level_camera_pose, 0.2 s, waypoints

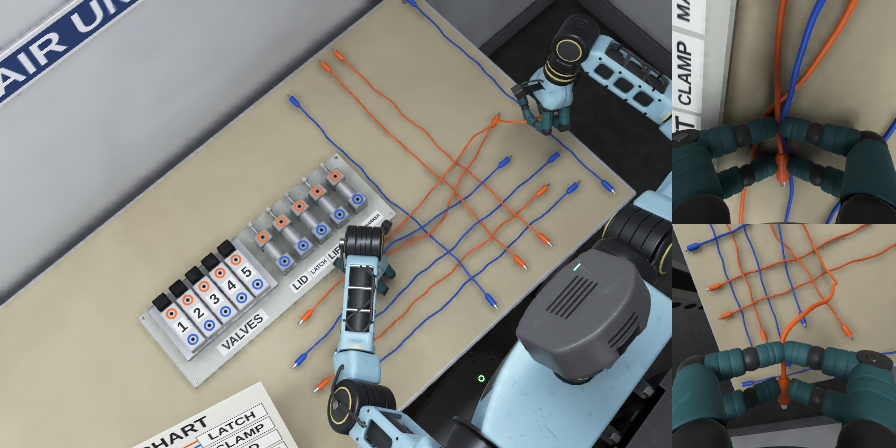R 319 1513 726, -17 95 -26, -40 17 90, 0, tips 19 -5 107, 19 5 107, -19 10 107, -19 -10 108. L -13 1712 480, 1 100 1, 84 0 -54, 0, tips 19 4 108, 19 -12 107, -19 -12 107, -19 10 107. Base. Camera 1703, -4 94 33, 100 4 0
R580878431483595474460517590000t500500500i500500500m500500500r500500500 L497928370501600501584500446000t500500500i500500500m500500500r500500500 B500500500

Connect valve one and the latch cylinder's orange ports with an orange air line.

R580878432t500511491i500484484m500484485r500518483 Lt500495496i500509495m500509495r500491495
